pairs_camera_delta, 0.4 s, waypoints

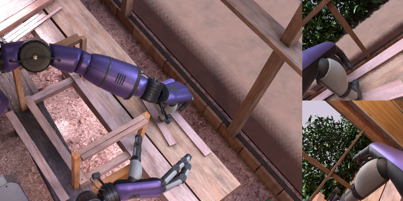R 42 188 1562, 39 -73 56, 92 37 -15, 168, tips 26 -19 216, 37 182 218, 7 183 219, -22 184 213, -49 181 180. L 109 62 1951, -8 52 85, -80 48 -37, 27, tips 29 -45 196, 28 -119 198, 11 -76 130, -17 -71 116, -37 -68 104. Camera 1644, 13 -55 -83

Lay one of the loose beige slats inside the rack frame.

R: position x=+0 y=+0 z=+0 rotation rx=+0.0 ry=+0.1 rz=+0.0 thumb thumb_x=+0 thumb_y=+0 thumb_z=+0 | L: position x=-1 y=+4 z=+7 rotation rx=+0.4 ry=+0.0 rz=+0.1 grip=-1 thumb thumb_x=-1 thumb_y=+0 thumb_z=+0 index index_x=+0 index_y=+0 index_z=+0 middle middle_x=+0 middle_y=+0 middle_z=+0 ring ring_x=+0 ring_y=+0 ring_z=+0 little little_x=+0 little_y=-1 little_z=-1
